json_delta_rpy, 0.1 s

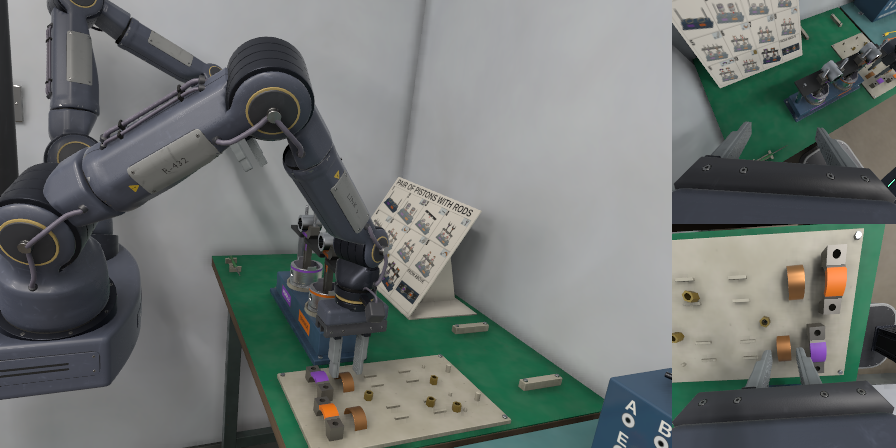R 499 -239 34, 0 0 -100, -100 -1 0, 34. L 451 284 298, 47 -32 -82, -57 -82 0, 92. Base. Camera 152 -910 484, 39 88 -25, 92 -38 10

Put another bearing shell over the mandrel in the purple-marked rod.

{}
